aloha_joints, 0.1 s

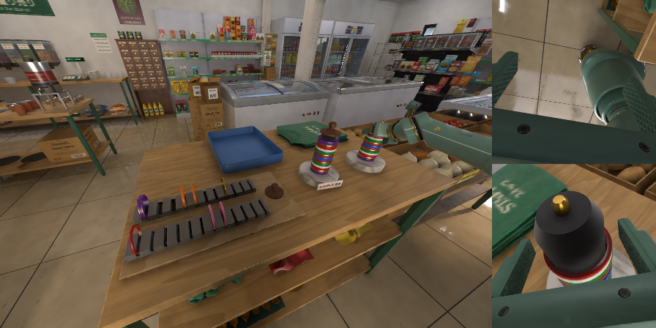R joints 110 79 -96 64 -133 35 31, 630 -752 151, 74 -51 -44, -56 -83 0, 87. L joints 169 68 -129 109 163 -130 83, 433 378 230, -1 0 -100, 0 -100 0, 110. Torso joints 190. Base. Head -20 34. Camera 219 -30 421, 78 -28 -56, -34 -94 0
[2.943, 1.188, -2.254, 1.906, 2.854, -2.266, 1.456, 1.00, 1.914, 1.376, -1.678, 1.110, -2.315, 0.615, 0.538, 0.79, 0.190, 0.000, 0.000, 0.000, -0.343, 0.591]

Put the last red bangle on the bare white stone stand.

[2.945, 1.189, -2.254, 1.908, 2.855, -2.267, 1.458, 1.00, 1.924, 1.415, -1.672, 1.180, -2.362, 0.648, 0.563, 0.79, 0.190, 0.000, 0.000, 0.000, -0.343, 0.591]
